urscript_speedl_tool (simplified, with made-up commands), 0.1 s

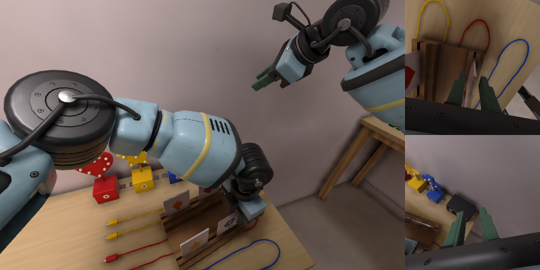R 147 170 447, -41 71 57, 48 -36 80, 25. L 95 478 258, -2 100 4, 49 5 -87, 25. Base. Camera 1356, 0 61 79, 100 0 0

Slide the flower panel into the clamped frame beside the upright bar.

right: speedl(in_tool([0.000, 0.000, 0.000, 0.00, 0.00, 0.00]), a=5)
right: rq_move(196)
left: speedl(in_tool([0.000, 0.000, 0.000, 0.00, 0.00, 0.00]), a=5)
left: rq_move(255)
set_base([0.000, 0.000, 0.00])
